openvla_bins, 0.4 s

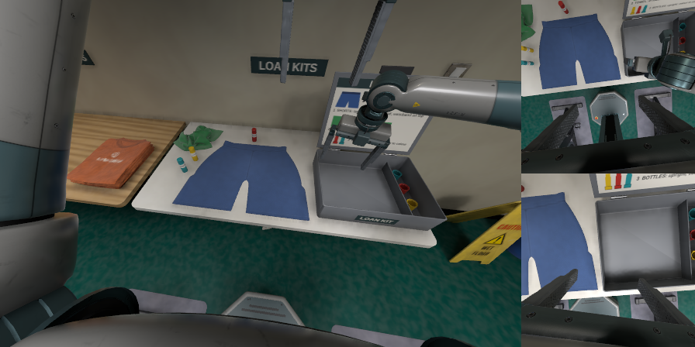R 291 -48 614, 1 54 84, 93 30 -21, 128. L 116 -194 347, 0 66 75, 99 9 -8, 128. Base. Head 7 49. Camera 710, 0 -66 -75

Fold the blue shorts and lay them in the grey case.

127 127 129 128 128 128 255 128 127 131 128 128 128 255 177 134 142 128 128
